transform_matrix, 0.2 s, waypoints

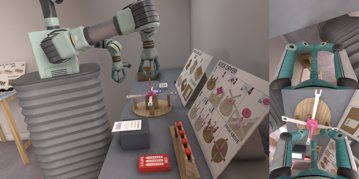R 470 -115 194, 0 0 -100, 76 -65 -1, 39, tips 0 -28 146, 23 14 146, -24 14 147. L 347 180 108, 0 0 -100, -16 -99 0, 0, tips 0 8 133, 7 -3 133, -7 -3 134. Base. Camera 138 -1005 431, 24 92 -31, 95 -29 -12
right matrix: 0.653 0.758 -0.005 0.470 0.758 -0.653 0.003 -0.115 -0.001 -0.006 -1.000 0.194; gripper: 0.039; thumb: 0.000 -0.028 0.146; index: 0.023 0.014 0.146; middle: -0.024 0.014 0.147
left matrix: 0.987 -0.159 0.002 0.347 -0.159 -0.987 -0.004 0.180 0.002 0.004 -1.000 0.108; gripper: 0.000; thumb: 0.000 0.008 0.133; index: 0.007 -0.003 0.133; middle: -0.007 -0.003 0.134
base: 0.000 0.000 0.000

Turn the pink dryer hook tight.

right matrix: 0.598 0.801 -0.006 0.467 0.801 -0.598 0.003 -0.115 -0.001 -0.006 -1.000 0.194; index: 0.024 0.014 0.146; middle: -0.024 0.014 0.146
left thumb: 0.000 0.005 0.131; index: 0.002 -0.001 0.130; middle: -0.002 -0.002 0.131
